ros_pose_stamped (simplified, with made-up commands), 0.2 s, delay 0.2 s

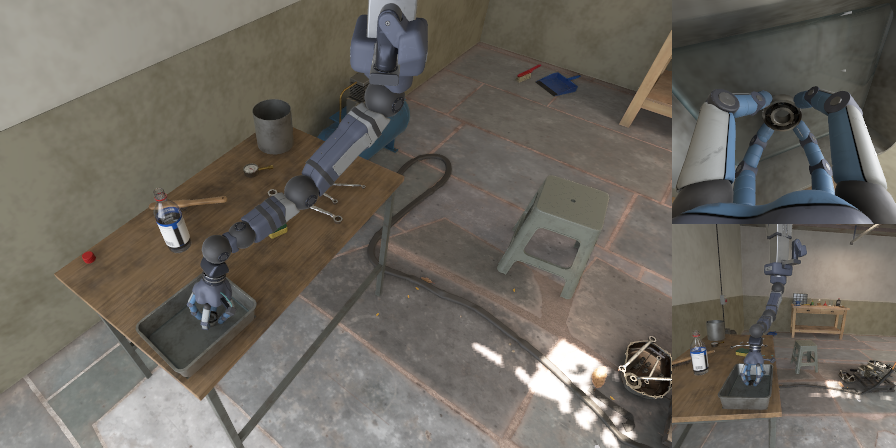R 475 -422 808, 23 -20 -95, 3 -98 21, 40, tips 0 -30 147, 27 -1 146, 1 26 146, -29 0 145. Base. Camera 1064 21 1892, -67 -10 -73, -14 99 0
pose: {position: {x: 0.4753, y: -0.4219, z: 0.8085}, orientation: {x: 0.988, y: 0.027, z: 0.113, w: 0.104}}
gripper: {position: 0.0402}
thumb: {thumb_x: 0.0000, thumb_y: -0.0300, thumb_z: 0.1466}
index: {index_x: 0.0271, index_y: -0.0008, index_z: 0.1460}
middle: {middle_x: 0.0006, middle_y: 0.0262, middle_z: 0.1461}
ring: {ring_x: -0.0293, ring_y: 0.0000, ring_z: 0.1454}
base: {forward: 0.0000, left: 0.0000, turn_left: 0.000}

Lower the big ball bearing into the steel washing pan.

pose: {position: {x: 0.4760, y: -0.4224, z: 0.8073}, orientation: {x: 0.988, y: 0.027, z: 0.113, w: 0.105}}
gripper: {position: 0.0253}
thumb: {thumb_x: 0.0000, thumb_y: -0.0184, thumb_z: 0.1428}
index: {index_x: 0.0129, index_y: -0.0007, index_z: 0.1404}
middle: {middle_x: 0.0010, middle_y: 0.0112, middle_z: 0.1401}
ring: {ring_x: -0.0162, ring_y: -0.0006, ring_z: 0.1403}
base: {forward: 0.0000, left: 0.0001, turn_left: 0.000}
